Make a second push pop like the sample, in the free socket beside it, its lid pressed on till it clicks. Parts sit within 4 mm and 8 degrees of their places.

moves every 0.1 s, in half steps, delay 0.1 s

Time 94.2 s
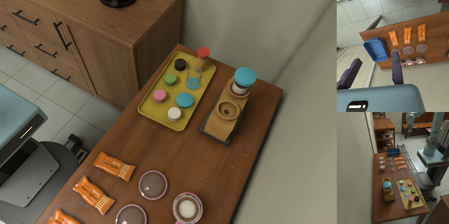C560 R421589276500600499551501586072e353509312

hold
R505502504500492500500
R514504513500482500500
R530510528500466500500
R547516542501452503500
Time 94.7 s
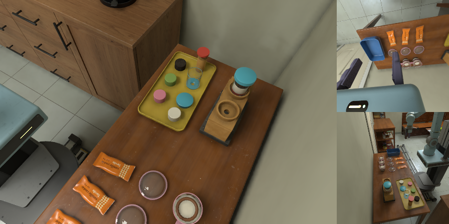C560 R423590278500600499542501591072e353509312

R560522554501442503500
R567524561501436503500
R570526565500432504500
R575526564500432506500
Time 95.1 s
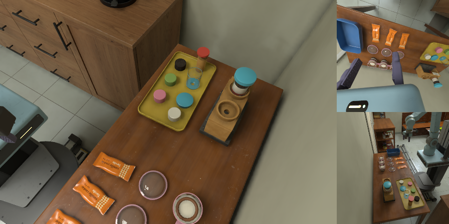C560 R437594291498600499498501600072e363510308

R572526565499432508500
R570524565497432507500
R571526563495432507500
R573526564494432508500
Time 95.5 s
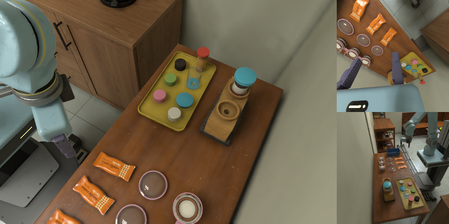C560 R453600305493600495448501585072e379514305

R572524561492434509500
R574526562490434509500
R574526562488432508500
R574526562486432507500
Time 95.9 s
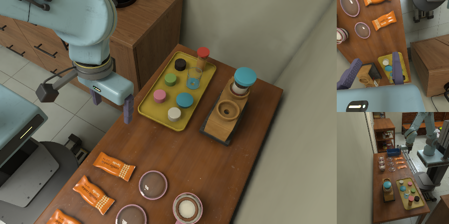C560 R469606319491598484413500549072e398522306

R576526562483432504500
R577526563482432501500
R576524561480432500500
R578524561479432498500
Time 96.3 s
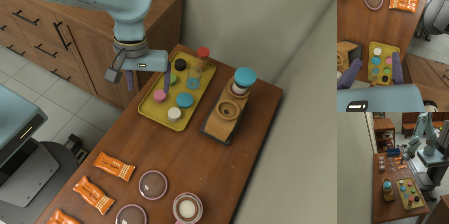C560 R485611333500595469400500499072e414532315

R579524564481432494500
R581524565480430491500
R580522562479432487500
R583522566480432485500
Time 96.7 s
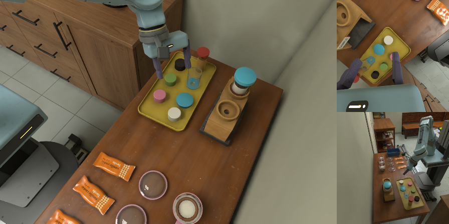C560 R502616347523589460414500449072e424543326

R581528565482434481500
R576534561484436480500
R563546551487442479500
R546562535492448479500
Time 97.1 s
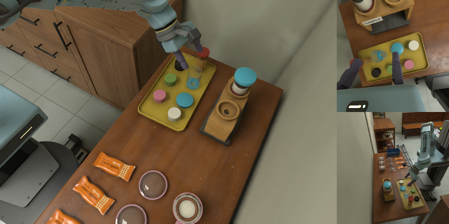C560 R519623362553578467448499414072e430552334

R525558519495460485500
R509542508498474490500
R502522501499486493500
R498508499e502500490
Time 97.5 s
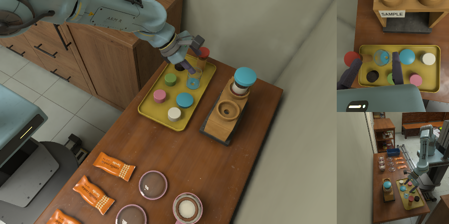C560 R524634366567571480472499404072e433556335

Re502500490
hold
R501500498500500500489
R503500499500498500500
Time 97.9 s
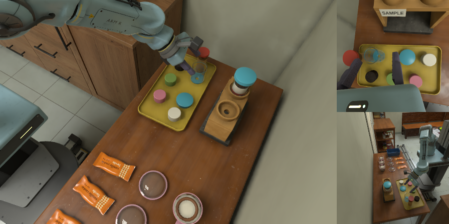C560 R524635366568571481473500404072e433556334

R506498502500494500500
R508498506500486500500
R514496508502478501500
R519496510502472501500
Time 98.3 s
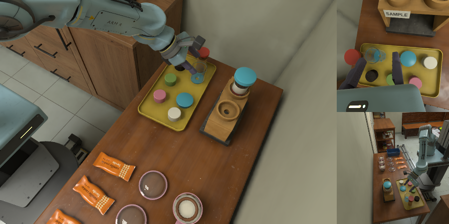C560 R525634366569571486480500402061e433556332

R521494511500468500500
R521496513500466500500
R521496511502464501500
R521496513502464501500
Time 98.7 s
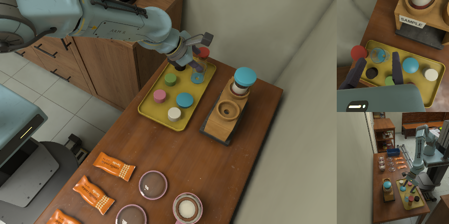C560 R530633369571571503504500400061e435557326

R519496512500466500500
R516502513500468500500
R515508511502472501500
R513514505502480501500
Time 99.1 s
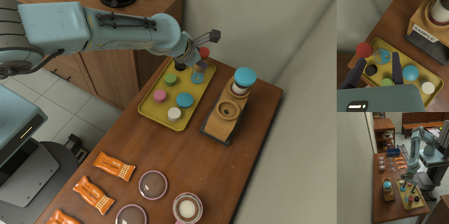C560 R534633372567571520529500404061e438562319

R507520503
R503518503
hold
R500502500
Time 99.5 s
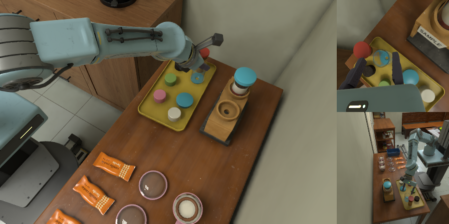C560 R535636372566571525535500406061e441566315

hold
hold
R500500500502500496500
R502500501502498494500
R503498503502496490500e497496501
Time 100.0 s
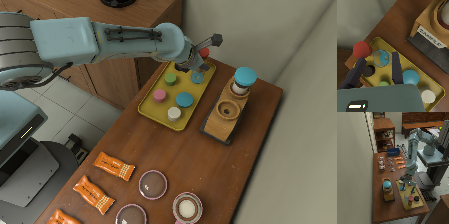C560 R535636372567570525535500406061e441566316

R505498504504496486500
R502500505506494485500e502500496
R502502505506494485500
R503504503506494485500
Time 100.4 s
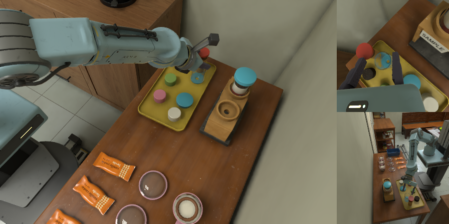C560 R536636373573562530539500408061e441565316

R502502510506492485500e517538449
R502500505506494485500
R504498502505496487500
R502496505504496491500
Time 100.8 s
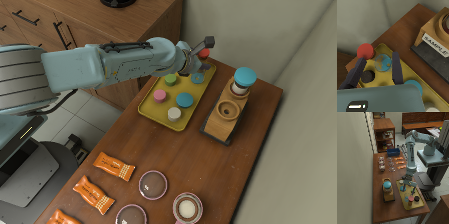C560 R537636374577552536542500409061e444572307

hold
hold
hold
R499506502
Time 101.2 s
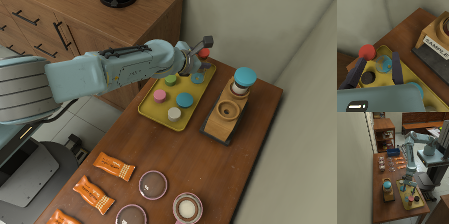C560 R537636375578550538543500410061e444575304

R498510504
R498516506
R498520506
R498524504
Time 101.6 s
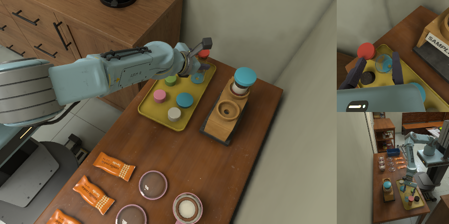C560 R537638376578550538543500410061e445576304

R499524502
R499526502
R498522504500500500500
R498522504
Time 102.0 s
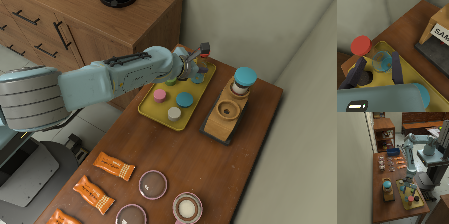C560 R536644376578550537543500410061e446581304

R499522502500500500494
R499514502
R499506502
hold
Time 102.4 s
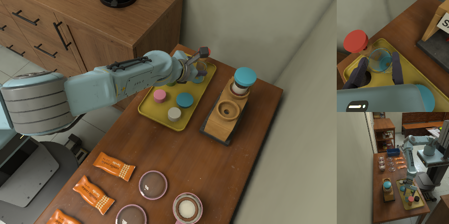C560 R536648377578550537543500410055e447584303

hold
R499500502500500500491
hold
hold
hold
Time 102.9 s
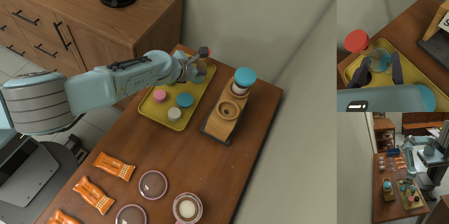C560 R536648377578550537543500410050e447584304

R499494497500500500495
R499484497
R500470485500504500500
R499456467500514500500
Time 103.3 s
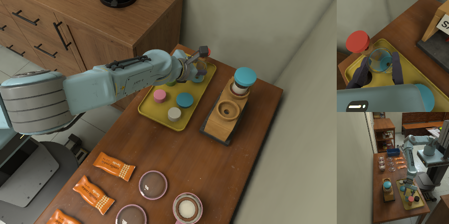C560 R536646377578550537543500410049e447583304

R499446445500524500500
R497442429499530502500
R495446420499532502500e471440481
R496444418500534500500e471446481
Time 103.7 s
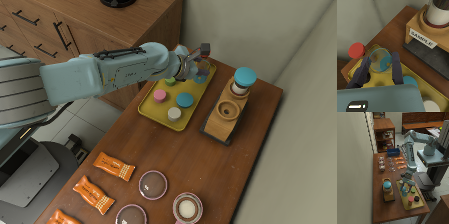C560 R535635366583550525529500404049e443571301

R496444418500536500500e471448488
R496444418500536500500
R494448422498534499500
R494452428498530499500
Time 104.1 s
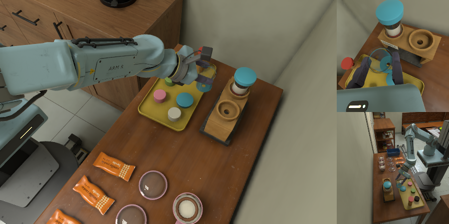C560 R534623348587550503503501400049e436560297

R495462446500524500500
R497474460500516500500
R500486480500508500500
hold
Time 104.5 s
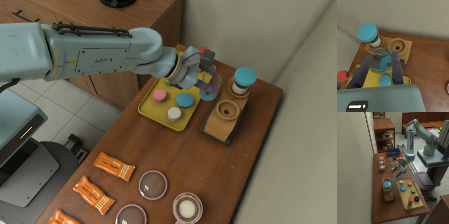C560 R533615335586550488486500401049e431552297

hold
hold
R508500497
R515500491
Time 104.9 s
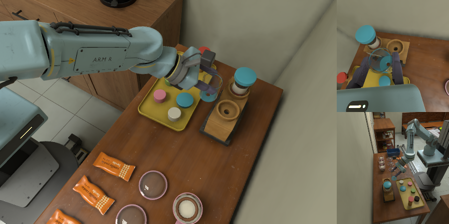C560 R533614334586550486484500401049e431552297

R521502487e510516491
R523504486
R526504485
R526502485
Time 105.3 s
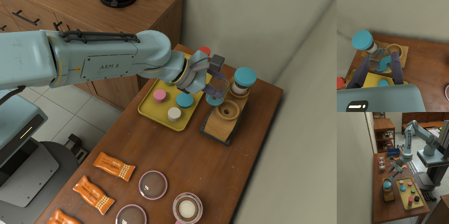C560 R538615331585550486484500401049e433555296

R526502485
R526502485
R526500485
R526504485
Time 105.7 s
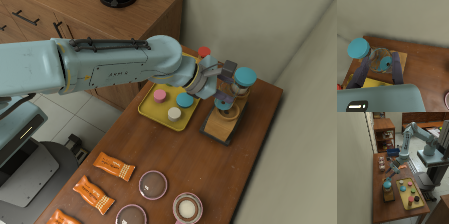C560 R544615328585550486484500401049e435558296

R520514489
R512522492
R504524495
R501524498e509516495
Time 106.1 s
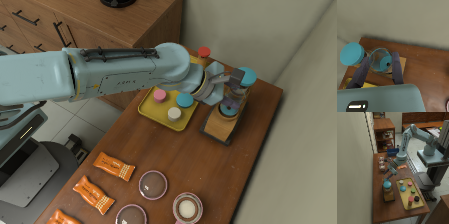C560 R548618325585550486484500401049e437562296

R499520502e507514494
R500518500
R500512500
hold
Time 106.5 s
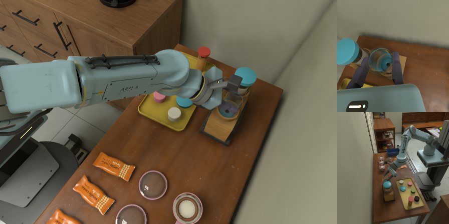C560 R548623326586550486484500401049e439565295

hold
R500502500499500502510
hold
hold
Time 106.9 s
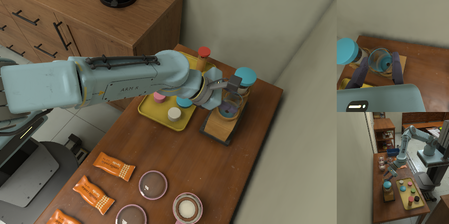C560 R548623326585550486484500401055e439565295

R500498500
R500496500
R500486496
R498474495
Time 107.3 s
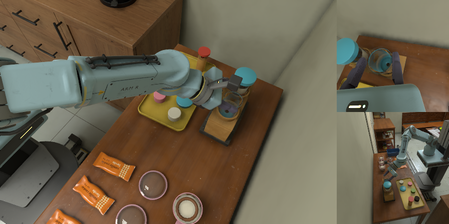C560 R548622326585550486484500401059e439565295

R491454507
R483444530
R480472563500498504500
R482512588501498509495e511506546
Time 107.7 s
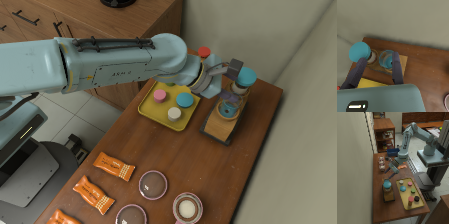C560 R545612330585551486484500401059e436559296

R486534600501498509500e519522553
R484534604501498509500e519524562
R482532603501498507500
R484536604501498507500
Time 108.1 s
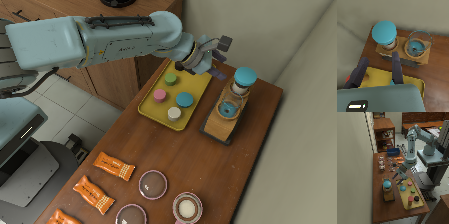C560 R541619351582557488486500401054e438562308

R485534602501498509500
R484532600501498509500
R484530595501498507500e510536563
R486528583501498507500
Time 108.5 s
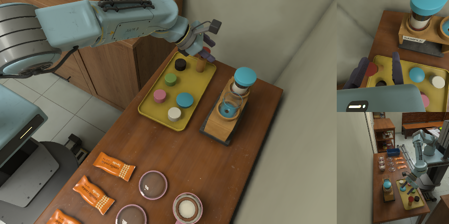C560 R538627374578562490488500401054e441568324

R491522561
R494512539499498502500
R497506516
hold
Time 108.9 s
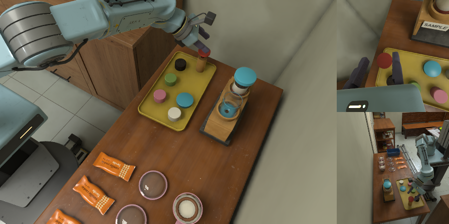C560 R536631386576564491489499401054e442574334

hold
R500502500
R502504501502500501500
R502512501
R502520501
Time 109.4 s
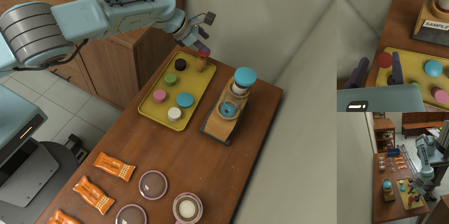C560 R536631386576564491489500401054e442575334

R501526503
R501526503
R501526503
R500524504500500500493
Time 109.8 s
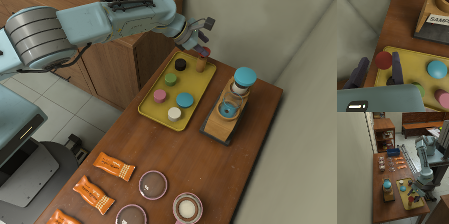C560 R536636386576565491489500401054e443577335

R500516504
R500508504
hold
hold
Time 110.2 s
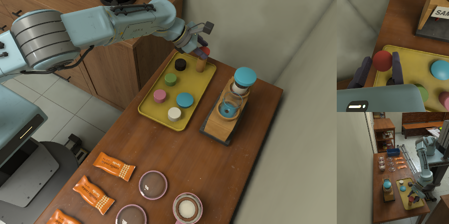C560 R536640387576565491489500401047e444580336

R500500500500500500490
hold
hold
hold
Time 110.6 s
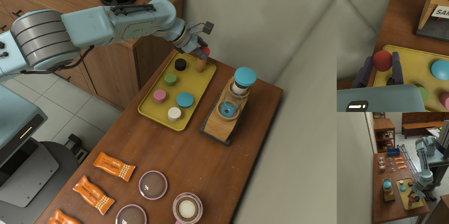C560 R536640387576565491489500401042e444580336

R500498500500500500494
R500492500
R500486500
R500478500
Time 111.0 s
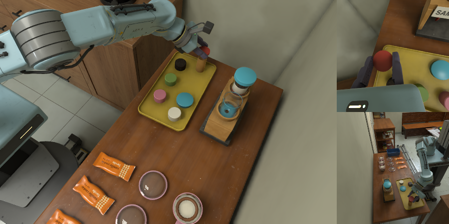C560 R536639387576565491489500401041e444579336

R500472500e499492493
R500470500e497490492
R503472499
R502470501
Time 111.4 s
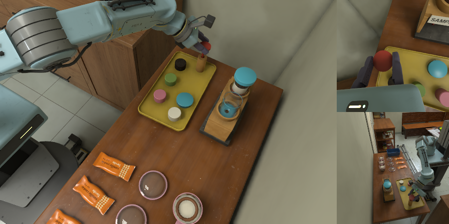C560 R536634387576565491489500401041e443577335

R500470500
R498470499
R500470500
R500470500
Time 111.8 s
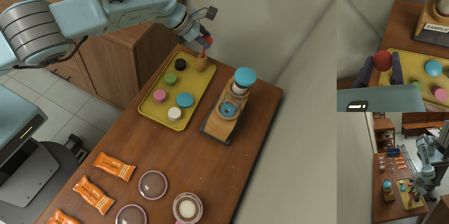C560 R536627387576565491489500401041e442574335

R500472500
R500470500
R502466496
R503452473
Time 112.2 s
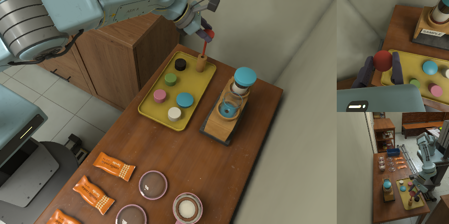C560 R536621387576565491489500401041e440571336

R504442445500502500500e492462453
R505446422e492460436
R507456407500502500500e489460428
R507460401500504500500e487464429
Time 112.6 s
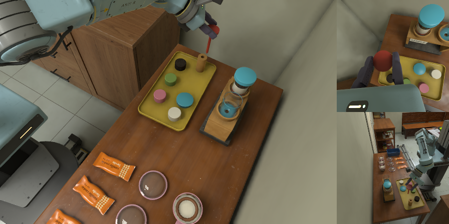C560 R537610376576564491488500401041e439563327

R507462401
R508462399500504500500
R507462401
R507464407502502501500
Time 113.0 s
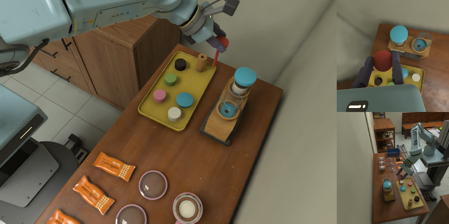C560 R539601355576564489486500401041e435556312

R506468418502502501500
R503476441500502500500e490492463
R501486466
R503494484
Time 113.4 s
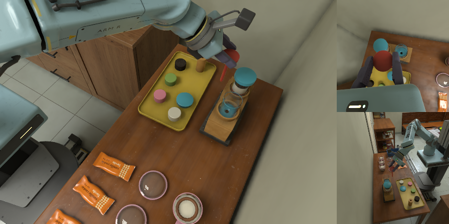C560 R540594337576564488484501401041e432552301

hold
R500500500
hold
hold
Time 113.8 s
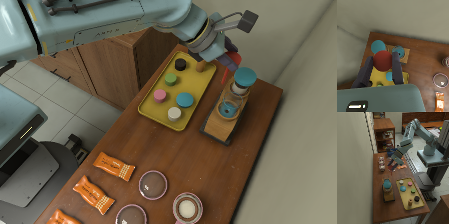C560 R540593335576564488484500401041e431552300

R504500495
R510502491
R517502485
R520502483
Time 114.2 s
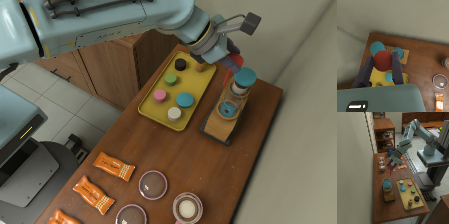C560 R542593333576564488484500401041e432552299

R519502480
R519504480
R519510482
R515518485
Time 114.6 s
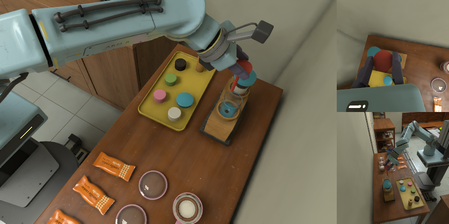C560 R546594329576564488484500401041e434556299

R511522489
R507526494
R503528499
R498528499
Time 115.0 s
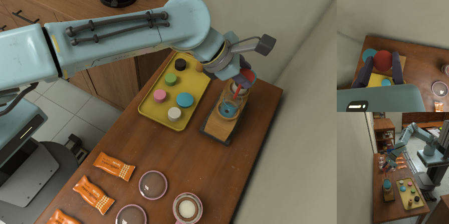C560 R548599327576564488484500401041e436559298

R498528499
R501530498e507512494
R500530500e508514492
R500530500e506512496
